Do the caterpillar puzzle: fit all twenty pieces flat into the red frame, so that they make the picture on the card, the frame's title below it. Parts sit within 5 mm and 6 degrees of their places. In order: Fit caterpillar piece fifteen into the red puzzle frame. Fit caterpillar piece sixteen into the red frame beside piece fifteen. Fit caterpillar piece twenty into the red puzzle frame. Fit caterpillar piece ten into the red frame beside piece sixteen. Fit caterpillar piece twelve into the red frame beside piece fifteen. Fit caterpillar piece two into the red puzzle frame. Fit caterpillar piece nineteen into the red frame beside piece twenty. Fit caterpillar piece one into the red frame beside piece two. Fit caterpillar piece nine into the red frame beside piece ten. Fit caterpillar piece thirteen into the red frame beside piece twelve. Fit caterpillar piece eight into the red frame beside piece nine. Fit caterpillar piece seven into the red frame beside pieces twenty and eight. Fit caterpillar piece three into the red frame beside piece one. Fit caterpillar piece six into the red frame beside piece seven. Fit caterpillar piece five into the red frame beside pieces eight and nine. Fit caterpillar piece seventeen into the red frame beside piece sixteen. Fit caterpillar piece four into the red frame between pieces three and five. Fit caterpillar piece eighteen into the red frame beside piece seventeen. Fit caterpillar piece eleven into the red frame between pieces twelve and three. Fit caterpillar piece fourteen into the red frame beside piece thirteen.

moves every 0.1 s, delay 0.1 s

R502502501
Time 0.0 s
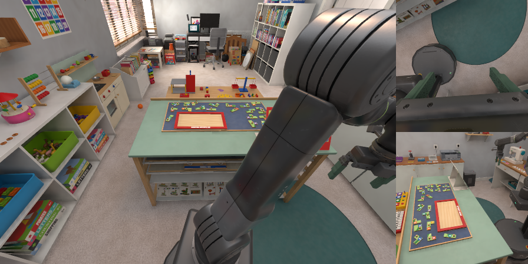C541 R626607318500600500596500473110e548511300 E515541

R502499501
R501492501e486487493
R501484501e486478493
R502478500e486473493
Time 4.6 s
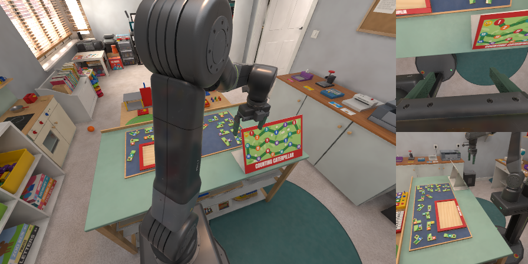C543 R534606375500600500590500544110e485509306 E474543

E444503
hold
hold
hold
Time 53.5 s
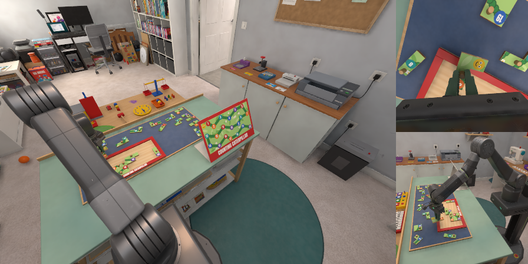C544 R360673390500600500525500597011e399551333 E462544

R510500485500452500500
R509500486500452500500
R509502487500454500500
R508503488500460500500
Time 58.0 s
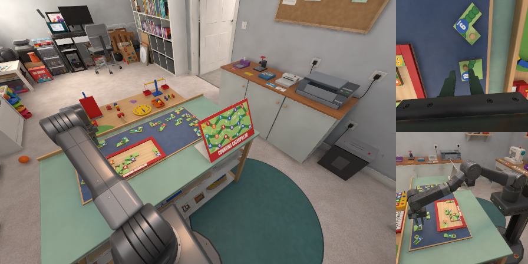C544 R339678415500600500439500579025e389583345 E462544

hold
hold
hold
R500504500
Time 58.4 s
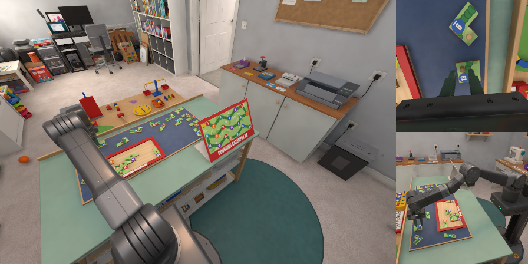C544 R338679415500600500439500579025e389585346 E462544

R500509499
R501512499
R501511499
R501509500
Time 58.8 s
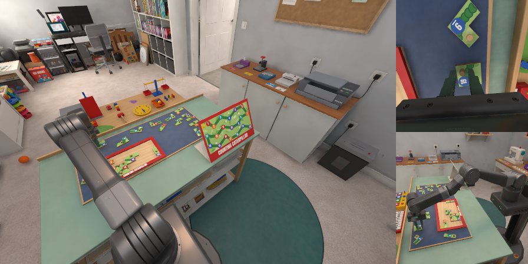C544 R338683415500600500439500579025e388588346 E462544

R501506500
R501503499
hold
hold
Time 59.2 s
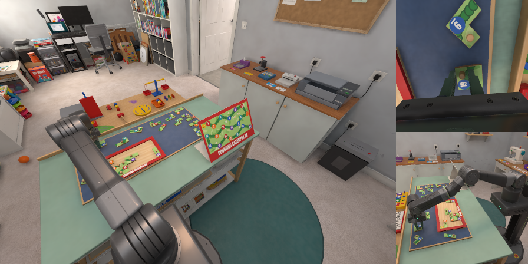C544 R338686415500600500439500579025e388590346 E462544

R501499500500500500475
R501499500
hold
hold
hold
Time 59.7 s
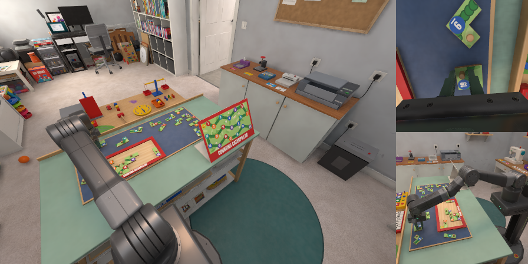C544 R338686416500600500439500579025e388590346 E462544

hold
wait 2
R501490499
R502480499500501500500
R506475498500506500500
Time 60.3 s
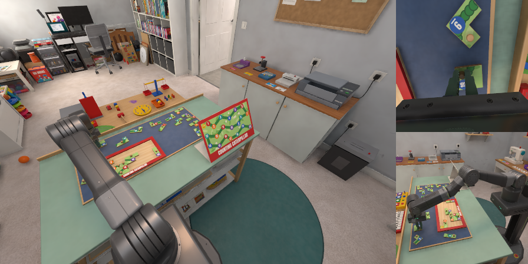C544 R338685415500600500439500579011e388589346 E462544

R512477497500512500500
R523482496500523500500
R534487494500533500500
R542492492500541500500
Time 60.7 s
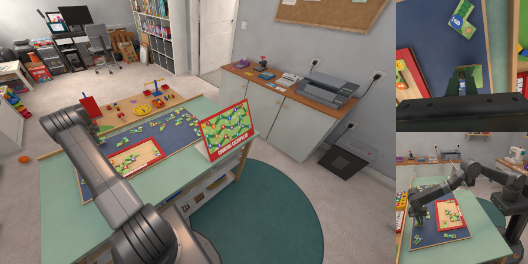C544 R343676415500600500456500590011e392578345 E462544

R546494491500546500500
R548497491499548500500
R548498491499548500500
R548498491500548499500
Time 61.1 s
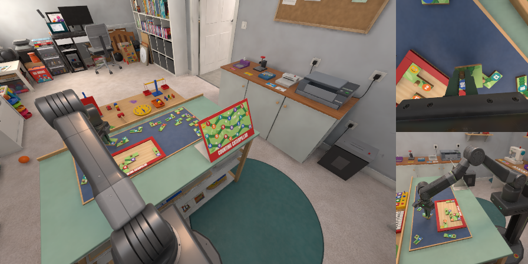C544 R362673411499600500520500598011e401562345 E462544

R548498491500549499500
R547499491500549500500
R548499491500548500500
R548499491500548500500
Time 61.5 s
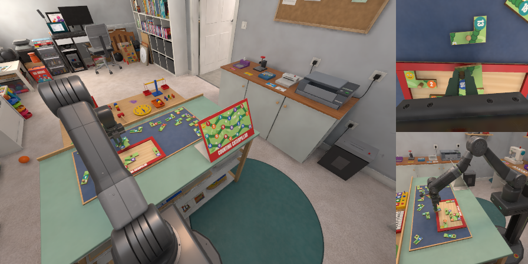C544 R382673407500600500580500560011e410552345 E462544

R547500491500548500500
R547500491499548500500
R547500491500548500500
R548501491500549499500
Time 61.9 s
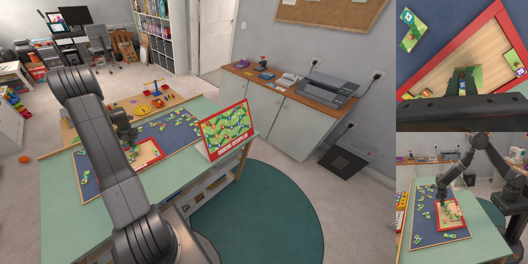C544 R405673403499600500599501484011e423543345 E462544

R547502490500547499500
R540503492500541500500
R532504493500534500500
R522507495500523499500
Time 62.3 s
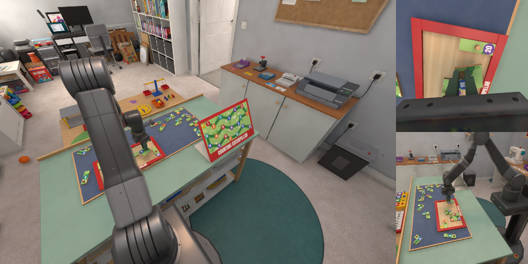C544 R422674400500600500573501432011e430540347 E462544

R514509497500514499500
R506511498500507500500
R502512499
R500509499
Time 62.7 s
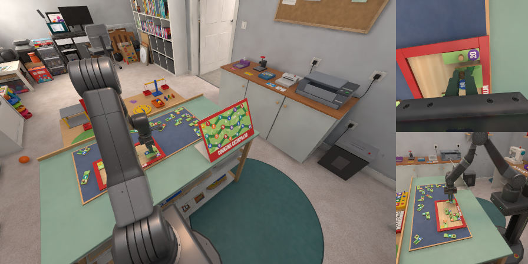C544 R428679399500600500554500416011e432542349 E462544

R500504499
hold
hold
hold
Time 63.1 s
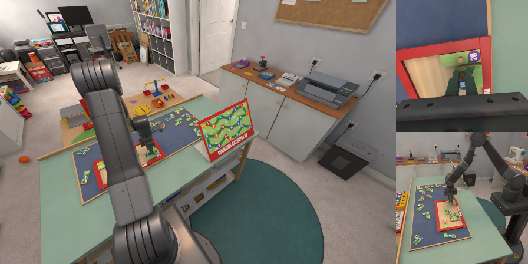C544 R428681399500600500554500416011e432544350 E462544

R500501499
R500503499
R500505499
R501506499
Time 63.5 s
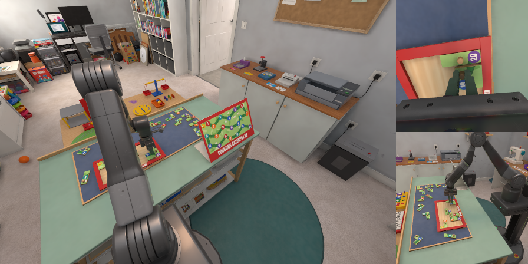C544 R428683399500600500554500416011e431545351 E462544

R501505499
R501503499
R500501499
hold
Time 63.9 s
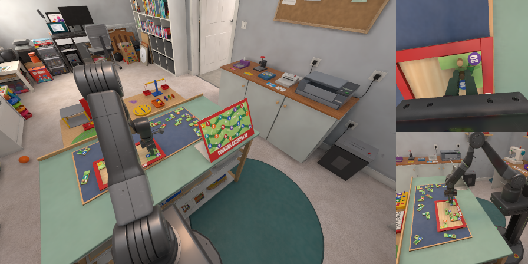C544 R429685399500600500554500416011e431546352 E462544

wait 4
R500500499
hold
hold
R500500499500500500510
R500500499500500500509
hold
hold
hold
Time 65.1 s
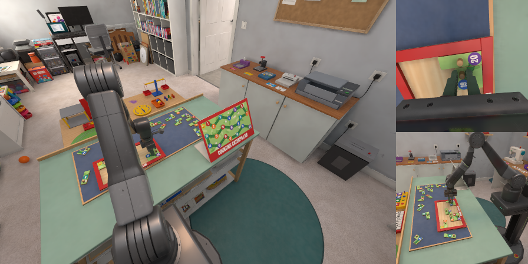C544 R429685399500600500554500416020e431546352 E462544

hold
R500494499
R500486499
R500480502500501500506
R501479508500502500500
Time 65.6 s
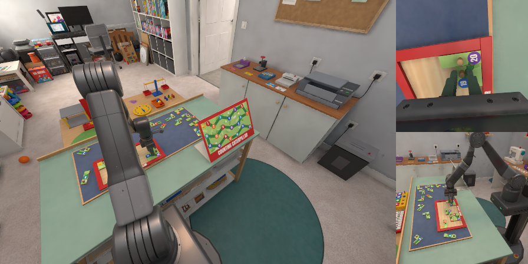C544 R429682399500600500554500416020e432544351 E462544

R502483521500504500500
R502488535500507500500
R503493547500509500500
R504495555500511500500
